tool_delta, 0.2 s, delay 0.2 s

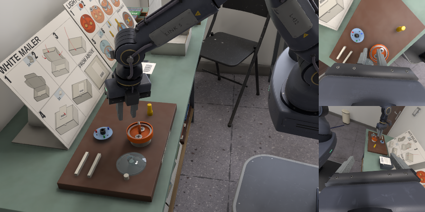R 148 352 1141, -34 43 -83, -90 -40 16, 110. L -118 553 696, -15 98 14, 92 9 38, 27. Base. Camera 670, -3 61 80, 100 5 0

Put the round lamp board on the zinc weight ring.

R500500500500500500500 L512480512511516470500 B500500500
